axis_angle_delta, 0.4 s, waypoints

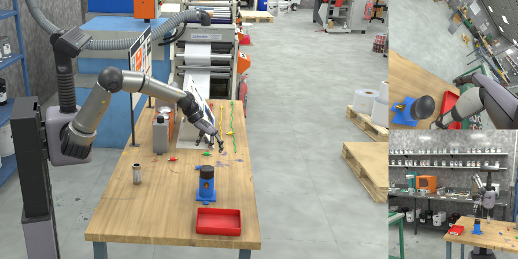R 557 -218 226, 0 0 -100, 74 -67 0, 81, tips 13 -11 103, 20 89 104, 5 90 105, -9 34 58. Base. Camera 82 -1622 945, 26 88 -40, 96 -27 2

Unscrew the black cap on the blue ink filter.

position: -0.1 -0.2 -2.6; rotation: 0.01 0.00 -1.00 5.6; gripper: 7.9; thumb: 0.0 0.3 0.1; index: 0.0 -0.4 0.1; middle: 0.0 -0.4 0.0; ring: 0.0 0.0 -0.3
base: 0.0 0.0 0.0
